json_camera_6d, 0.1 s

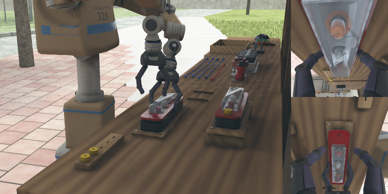R 27 -21 1216, 0 96 28, -93 -10 35, 66, tips 0 -42 146, 0 41 147. L 73 31 1355, -15 98 -11, 93 10 -34, 78, tips 0 49 146, 0 -45 147. Base. Camera 476, 0 -96 -28
{"right": {"position": [0.027, -0.021, 1.216], "rotation": [-0.363, 0.263, -0.894, -0.932, -0.103, 0.349], "gripper": 0.066, "thumb": [0.000, -0.042, 0.146], "index": [0.000, 0.041, 0.147]}, "left": {"position": [0.073, 0.031, 1.355], "rotation": [0.323, 0.154, 0.934, 0.934, 0.104, -0.341], "gripper": 0.078, "thumb": [0.000, 0.049, 0.146], "index": [0.000, -0.045, 0.147]}, "base": [0.000, 0.000, 0.000]}

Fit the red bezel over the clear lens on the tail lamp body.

{"right": {"position": [0.027, -0.021, 1.216], "rotation": [-0.363, 0.262, -0.894, -0.932, -0.103, 0.349], "gripper": 0.067, "thumb": [0.000, -0.042, 0.146], "index": [0.000, 0.041, 0.147]}, "left": {"position": [0.073, 0.037, 1.359], "rotation": [0.325, 0.152, 0.933, 0.935, 0.100, -0.342], "gripper": 0.063, "thumb": [0.000, 0.034, 0.145], "index": [0.000, -0.023, 0.145]}, "base": [0.000, 0.000, 0.000]}
